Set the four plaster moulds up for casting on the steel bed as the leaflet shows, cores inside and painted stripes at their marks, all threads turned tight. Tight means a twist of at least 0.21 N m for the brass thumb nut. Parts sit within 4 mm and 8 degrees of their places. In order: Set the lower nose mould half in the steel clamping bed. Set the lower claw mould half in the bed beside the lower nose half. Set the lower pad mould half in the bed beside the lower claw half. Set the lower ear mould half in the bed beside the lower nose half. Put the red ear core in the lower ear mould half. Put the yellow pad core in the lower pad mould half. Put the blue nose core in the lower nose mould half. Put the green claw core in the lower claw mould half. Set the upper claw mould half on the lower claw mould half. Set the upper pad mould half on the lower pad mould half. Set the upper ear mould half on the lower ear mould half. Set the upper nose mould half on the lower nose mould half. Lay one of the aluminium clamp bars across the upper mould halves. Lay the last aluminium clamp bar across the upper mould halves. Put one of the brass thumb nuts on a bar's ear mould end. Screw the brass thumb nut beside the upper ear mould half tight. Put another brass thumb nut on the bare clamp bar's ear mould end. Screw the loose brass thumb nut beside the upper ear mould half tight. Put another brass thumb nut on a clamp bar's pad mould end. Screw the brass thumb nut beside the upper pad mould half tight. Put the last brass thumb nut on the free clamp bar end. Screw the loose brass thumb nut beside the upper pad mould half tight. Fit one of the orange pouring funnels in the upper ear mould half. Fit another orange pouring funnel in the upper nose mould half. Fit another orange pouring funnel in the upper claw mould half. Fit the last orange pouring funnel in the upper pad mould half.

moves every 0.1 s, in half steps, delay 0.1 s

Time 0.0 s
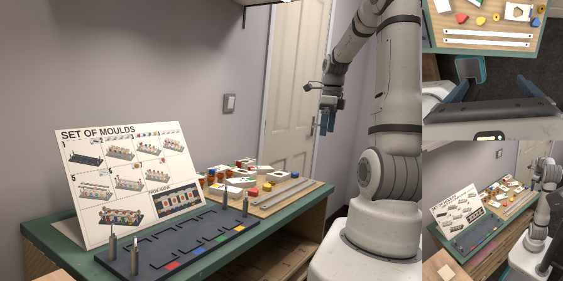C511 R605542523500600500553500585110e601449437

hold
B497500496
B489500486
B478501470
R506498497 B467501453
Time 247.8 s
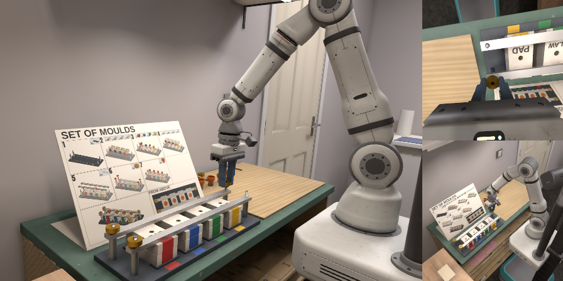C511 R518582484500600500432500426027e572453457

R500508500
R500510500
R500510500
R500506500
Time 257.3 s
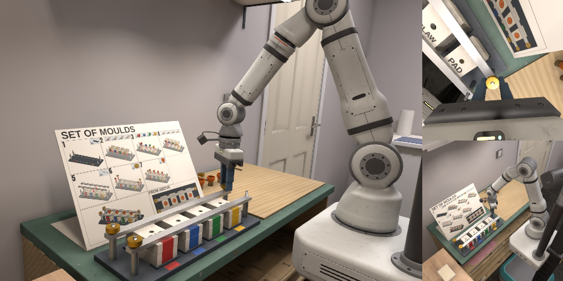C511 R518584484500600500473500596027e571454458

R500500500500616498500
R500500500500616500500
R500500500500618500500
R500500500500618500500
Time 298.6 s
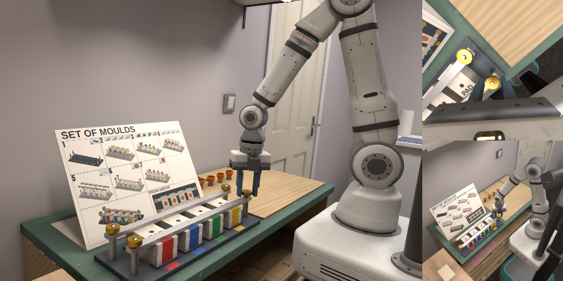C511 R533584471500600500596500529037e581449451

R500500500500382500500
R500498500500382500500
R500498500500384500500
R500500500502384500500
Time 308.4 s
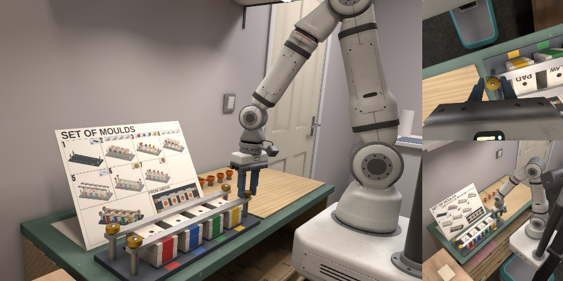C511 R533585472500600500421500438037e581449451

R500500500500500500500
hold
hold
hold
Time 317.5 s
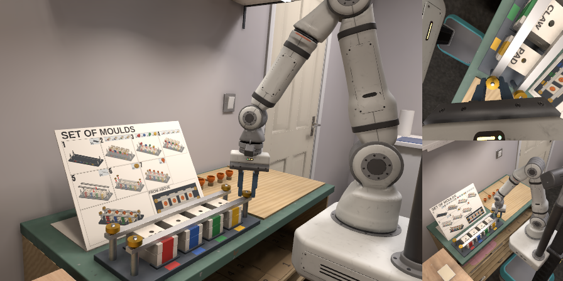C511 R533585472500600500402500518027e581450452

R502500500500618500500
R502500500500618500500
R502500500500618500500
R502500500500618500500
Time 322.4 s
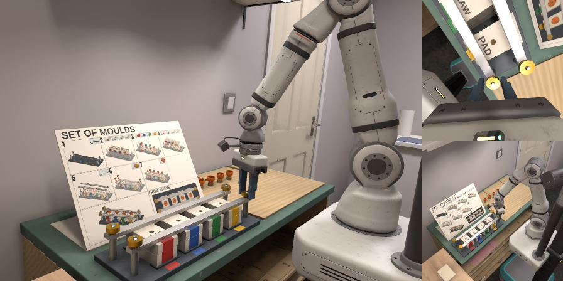C511 R533585472500600500444501583037e580450452

R500500500500382502500
R502500500500408502500
R502500500500452500500
hold
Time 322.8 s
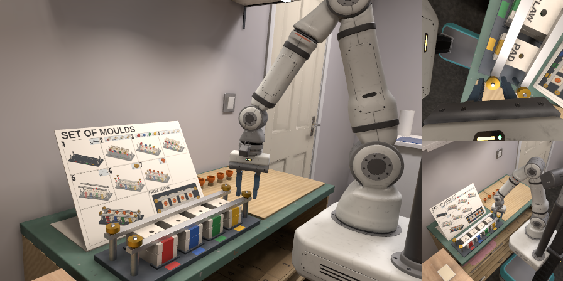C511 R533585472500600500402500518037e580450452

hold
R500498500500502500485
hold
hold
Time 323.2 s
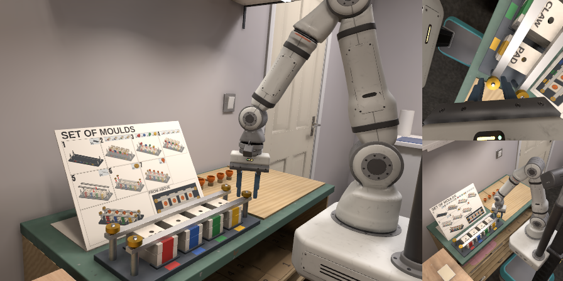C511 R533585472500600500401500512037e580450452

R502500500500500500500
R502502500500508500500
R502502500500546500500
R502502500500590500494
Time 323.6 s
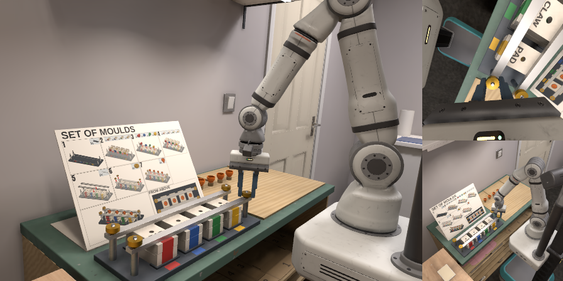C511 R533585472500600500401500514027e580450452

R502502500500614500500
R502502500500618500500
R502502500500618500500
R502502500500618500500
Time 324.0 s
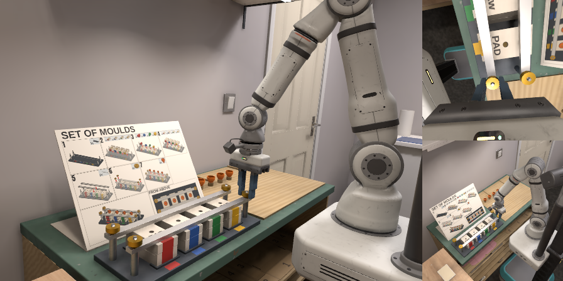C511 R532585472500600500435500576027e581450452

R502502500500620500500
R502502500500620500500
R502502498500618500500
R502502498500618500500
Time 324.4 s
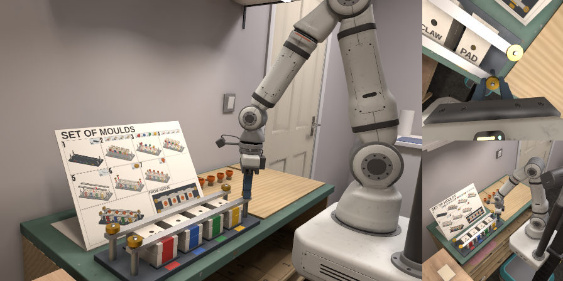C511 R532585472500600500514500599027e580450452

R502502498500620500500
R502502498500620500500
R502502498500618500500
R502502498500616500500
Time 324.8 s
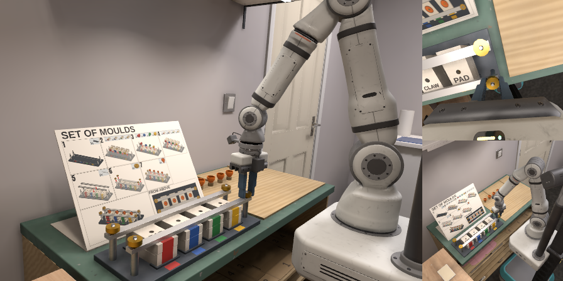C511 R532585472500600500583500555027e580450452

R502502498500600500500
R502502498500580500500
R502502498500564500500
R502502498500554500500
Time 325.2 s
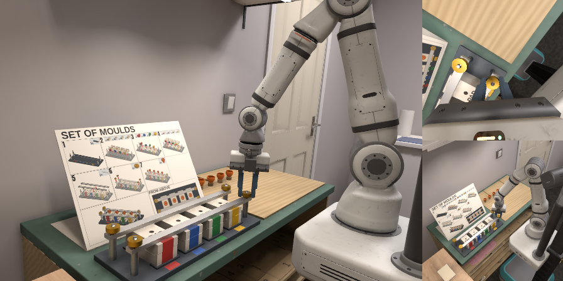C511 R533585472500600500599500488027e580450452

R502502498498544500500
R502502500498536500500
R502500500500524500504
hold
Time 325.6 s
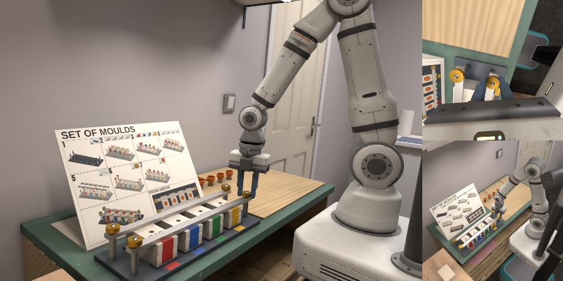C511 R533585472500600500591500459029e580450452

hold
hold
hold
hold
R502500498500502500512
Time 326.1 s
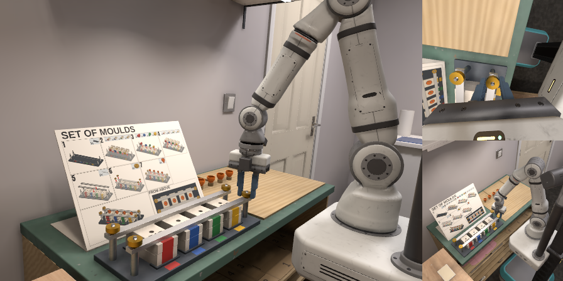C511 R533585472500600500590500456029e580450452

hold
hold
hold
R500490502
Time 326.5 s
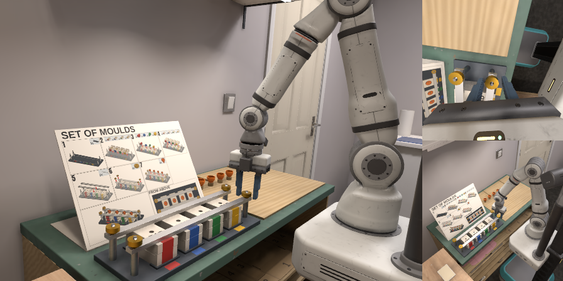C511 R533585471500600500589500455041e581450452

R500472502
R492460519500490500500
R479462552500474500500
R467474585500458500500
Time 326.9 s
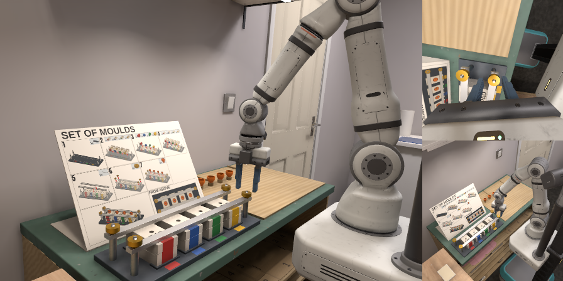C511 R532579474500600500591500460041e585448450

R459488607500448500500
R456498617500444500500
R458506621500442498500
R456512621502440498500
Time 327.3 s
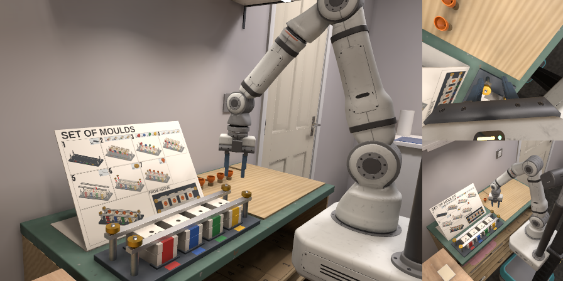C511 R524577497500600499600500496041e578451459

R456516619502440500500
R456522619502442502500
R456526617500442500500
R458530611502444500500
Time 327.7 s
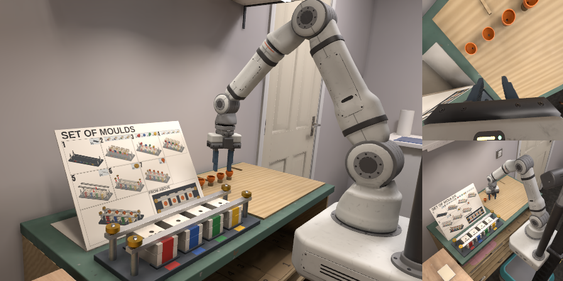C511 R515580522500600499593500537041e568459474

R464534597502450500500
R471536576502462500500
R479536552502474500500
R487528529502486502500
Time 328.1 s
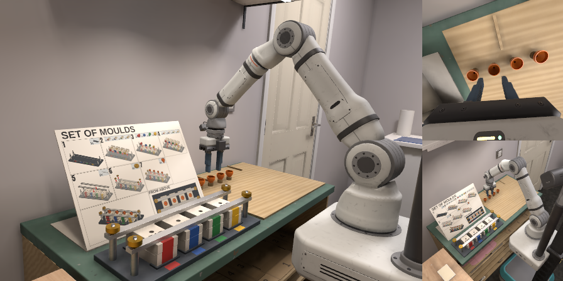C511 R508587540501600499576500565041e559470488

R495518512500494502500
hold
hold
hold
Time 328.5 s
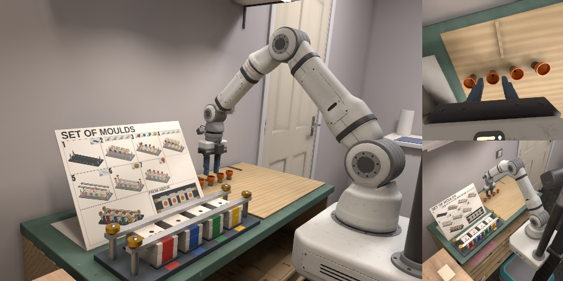C511 R507591543500600499573501568041e557474491

R502500498
hold
R500500500
hold
hold
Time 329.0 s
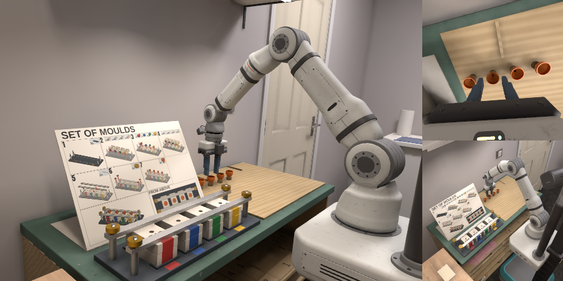C511 R507591543500600499573501568041e557474491

hold
R500512500
R500524500
R500530500
R500524502502500500500
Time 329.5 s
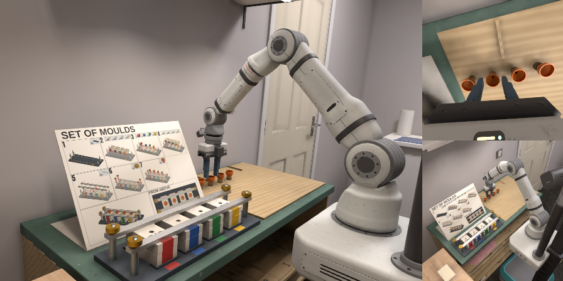C511 R507594543500600499573501568041e556475492

R502514500
hold
R500500500
hold
R500500500500500500488
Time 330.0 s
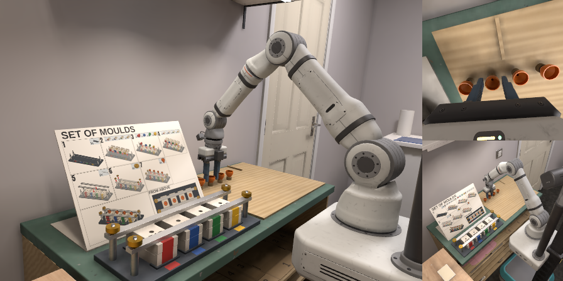C511 R507597543500600500573500568041e555477493

hold
hold
hold
R500496500
R500476498
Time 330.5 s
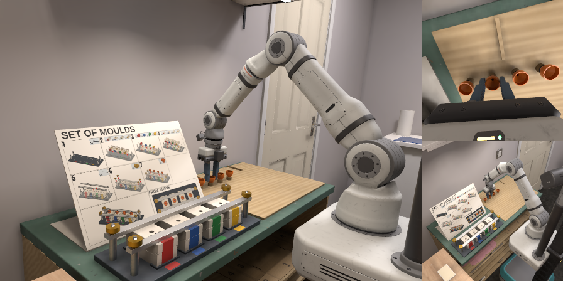C511 R507597543500600500573500568031e555477493

R501454492
R507432462500498500500
R512424431
R512428401500498498500
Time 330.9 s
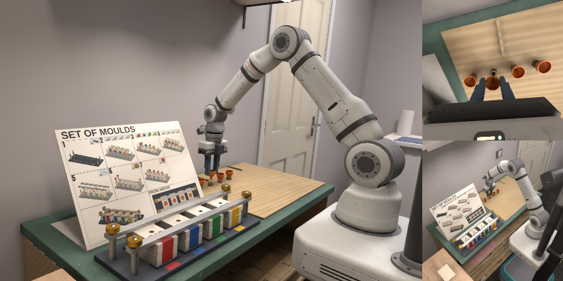C511 R507588540500600500573500569031e558472489

R508442384498496498500
R499458373498496500500
R491466371
R481472370500496500500
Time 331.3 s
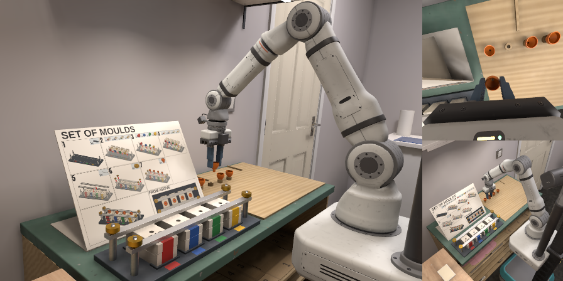C511 R509576517500600500571500570031e565460472

R473478369
R465484371498496500500
R459486372498496500500
R453490374498496500500
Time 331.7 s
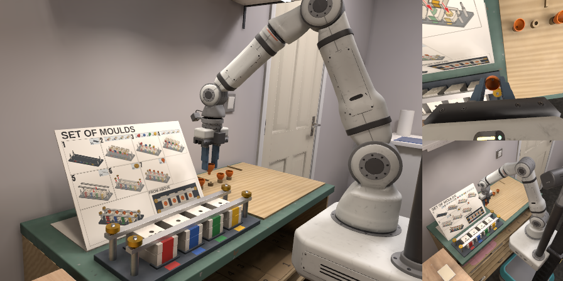C511 R503571491500600501570499572031e568455459

R448494375498496500500
R446498375498496500500
R446502375498496500500
R444506375
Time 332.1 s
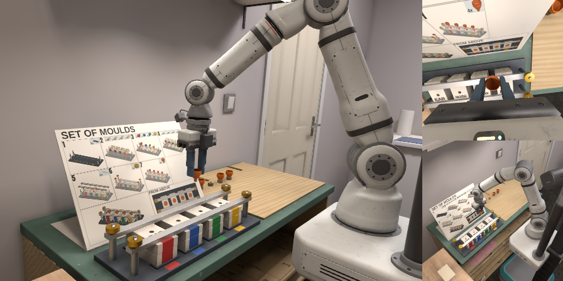C511 R493569465500600501568499574031e565455449

R444508377498496500500
R446514377
R448520377498496500500
R456528384
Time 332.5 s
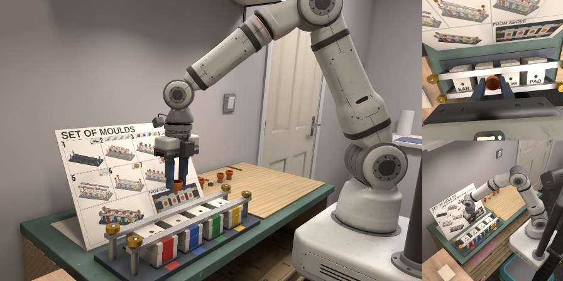C511 R482571439501600500566499575031e557459440

R463534396500498502500
R474538424500498502500
R486538451
R494528477
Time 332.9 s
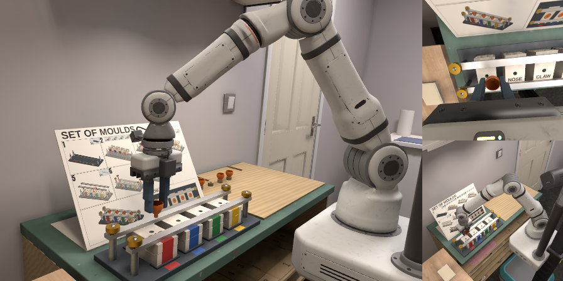C511 R474577418500600501564499576031e548465431

R497516492
R498506498
hold
hold
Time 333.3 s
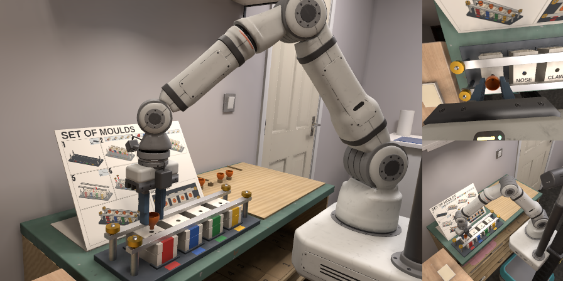C511 R473581415500600500564500577031e545467429

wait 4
R500502500
R500504500
R500506500
R500508500
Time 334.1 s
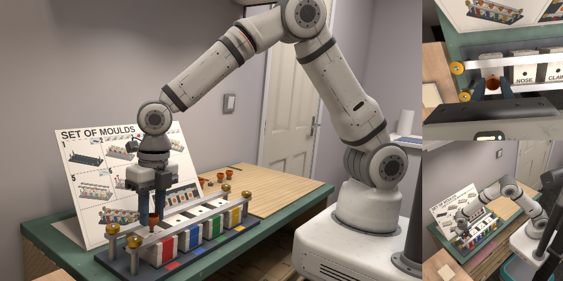C511 R473582415500600500564500577031e545467429

R502508500
R502508500
R500508500
R500510500
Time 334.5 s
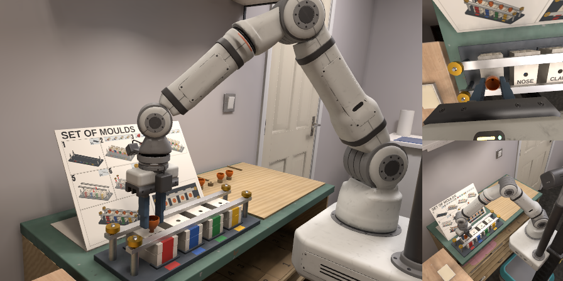C511 R473584415500600500564500577031e545468429

R500510500
R500510500
R500506500
hold
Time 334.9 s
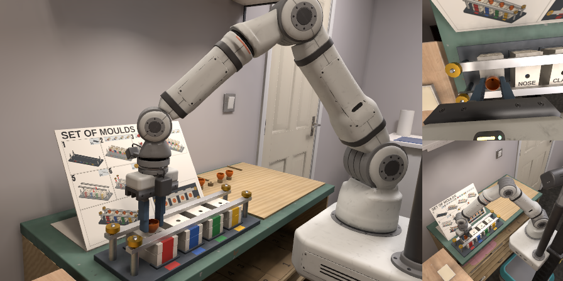C511 R473586415500600500564500577031e543469429

hold
R500500500500500500510
hold
hold
hold
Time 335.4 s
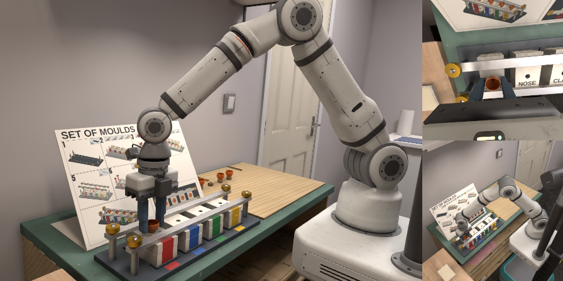C511 R473586415500600500564500577040e543469429

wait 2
R500488500
R502468500
R511448517
R526434544
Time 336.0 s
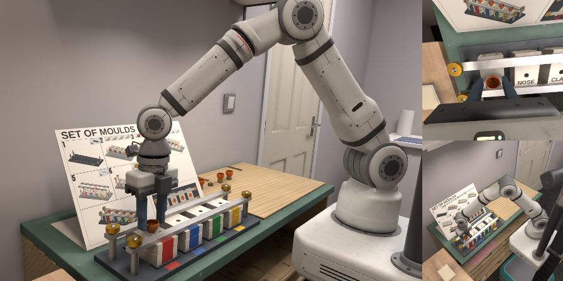C511 R473583415500600500564500577041e545467429

R544438576500502500500
R556454599
R561474612500504500500
R560486618
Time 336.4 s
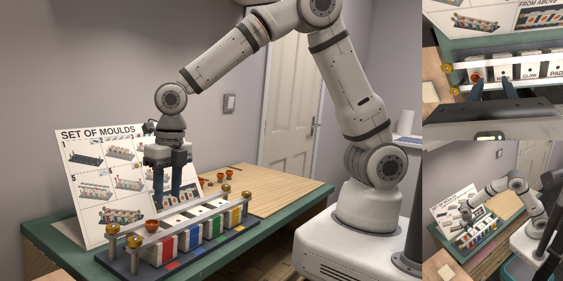C511 R481571429500600500565500576041e556459436

R556494619
R554500621502502498500
R552504623502504498500
R548506624
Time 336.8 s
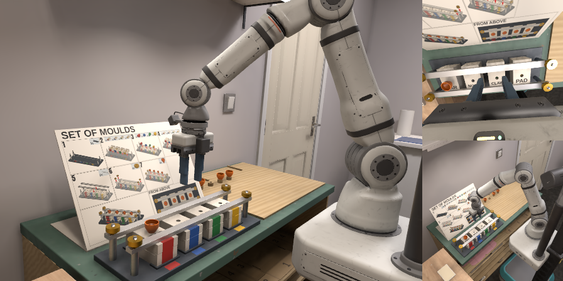C511 R494569454500600500566500575041e566454446

R546510624502502500500
R541514626502504500500
R537516628
R535518629
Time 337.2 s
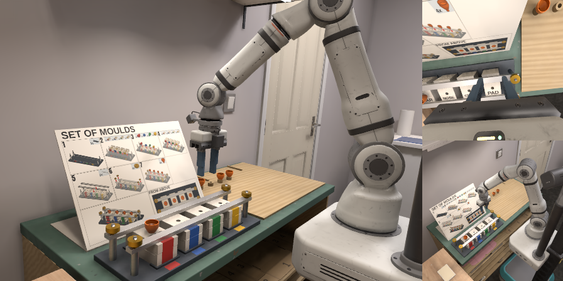C511 R503571479500600500568500573041e570453454

R531520629500502500500
R527522629500504500500
R525526629
R521528630502502498500
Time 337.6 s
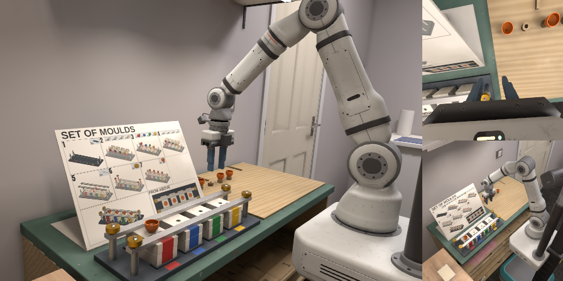C511 R510575506499600499570501572041e569456466

R519530632
R515532630502504500500
R512536623
R508538615
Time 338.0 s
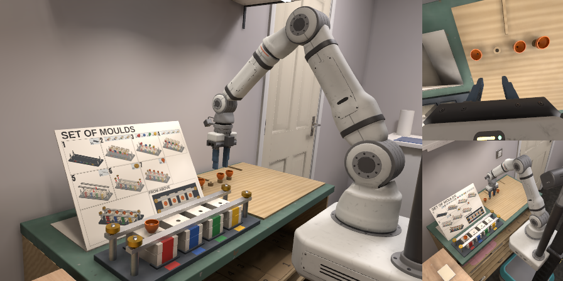C511 R515581532500600499571501571041e565464482

R506538595502502500500
R504534569
R501526540
R498518520
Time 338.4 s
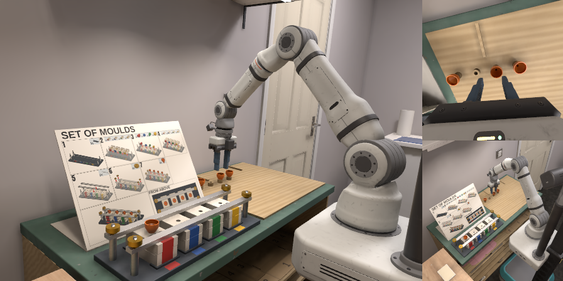C511 R516588552500600499572501569041e562473495

R499510506
hold
hold
hold
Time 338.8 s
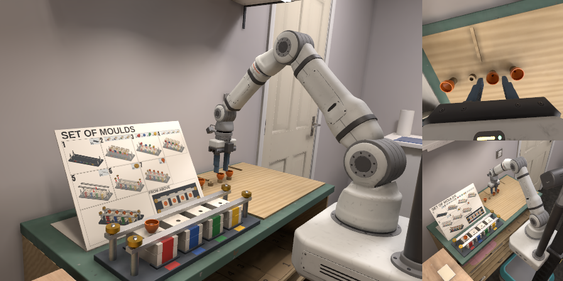C511 R516591554500600500572500569041e561475497

hold
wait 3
R500512502
R500524502
R500530500
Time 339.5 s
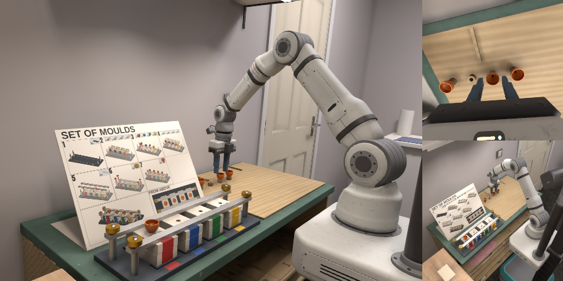C511 R516592555500600500572500569041e561476497

R500524498
R500514498
hold
hold
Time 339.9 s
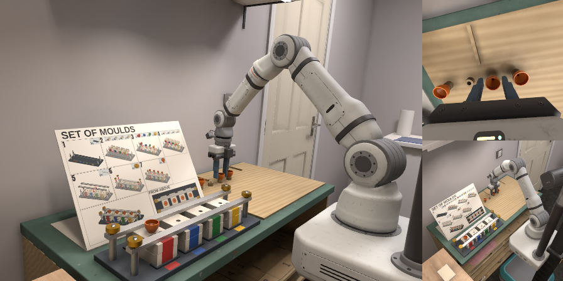C511 R516597555500600500572500569041e560478499

hold
R500498500500500498487
hold
R500500500500500500500
hold
